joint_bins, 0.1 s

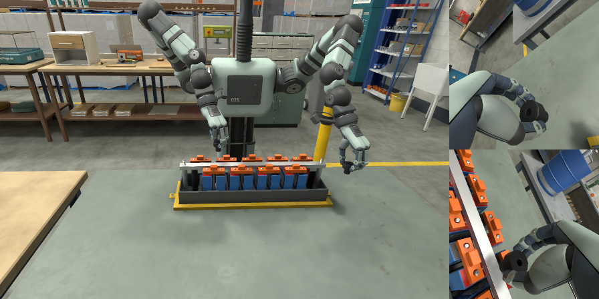R joints 157 27 33 131 26 0 -23, 446 -117 204, 1 0 -100, 90 43 1, 24, tips 12 20 104, 20 56 106, 6 58 106, -8 36 47. L joints 145 24 25 108 45 2 5, 552 265 179, 2 0 -100, -91 -41 -2, 25, tips 13 -19 104, 20 -56 105, 6 -57 105, -9 -37 47. Torso joints 788. Base. Camera 1181 -146 572, -88 6 -47, 6 100 2

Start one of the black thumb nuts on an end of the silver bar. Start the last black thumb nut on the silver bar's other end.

133 132 119 128 135 129 136 31 128 128 128 128 128 128 128 128 128 128 128 128 141 136 127 146 123 130 115 31 128 128 128 128 128 128 128 128 128 128 128 128 128 128 128 128
